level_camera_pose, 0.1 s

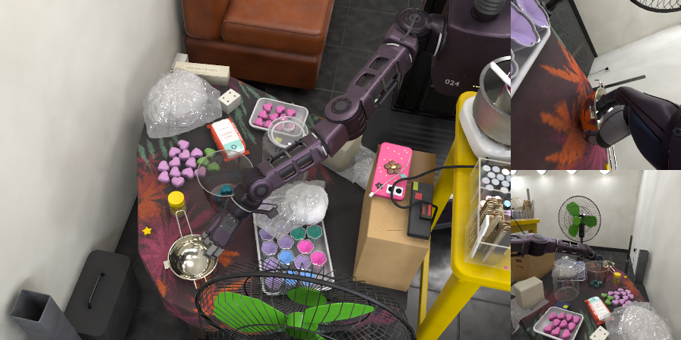R -100 1294 668, -46 89 3, -37 -16 -92, 25, tips 13 20 104, 20 59 105, 5 58 105, -8 34 52, -18 34 47. Camera 1719, 0 82 57, 100 0 0
R475823417454589503463484408025t500500500i500500500m500500500r500500500l500500500

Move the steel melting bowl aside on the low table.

R475821417455589503462485409025i500499500r500500502l500500501
